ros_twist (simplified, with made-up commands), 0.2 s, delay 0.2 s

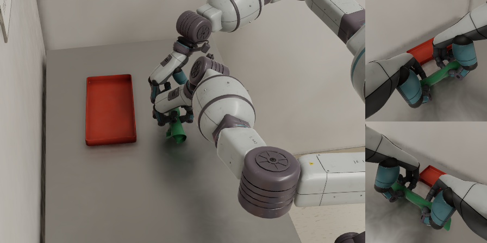R 692 -384 45, -11 23 -97, 98 15 -8, 5, tips 25 36 136, 28 67 134, 9 56 79. L 692 -299 44, -12 -22 -97, -98 18 8, 5, tips 25 -38 134, 27 -71 136, 9 -54 87. Base. Camera 873 1093 1135, -11 -78 -61, -99 15 -1

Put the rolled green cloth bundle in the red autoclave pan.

right_twist: {linear: {x: 0.066, y: -0.163, z: 0.006}, angular: {x: 0.01, y: 0.17, z: -0.06}}
right_gripper: {position: 0.000}
right_thumb: {thumb_x: 0.000, thumb_y: 0.000, thumb_z: 0.000}
right_index: {index_x: 0.000, index_y: 0.000, index_z: 0.000}
right_middle: {middle_x: 0.000, middle_y: 0.000, middle_z: 0.000}
left_twist: {linear: {x: 0.067, y: -0.166, z: 0.008}, angular: {x: 0.01, y: 0.15, z: -0.03}}
left_gripper: {position: 0.000}
left_thumb: {thumb_x: 0.000, thumb_y: 0.000, thumb_z: 0.000}
left_index: {index_x: 0.000, index_y: 0.000, index_z: 0.000}
left_middle: {middle_x: 0.000, middle_y: 0.000, middle_z: 0.005}
cmd_vel: {linear: {x: 0.000, y: 0.000}, angular: {z: 0.00}}
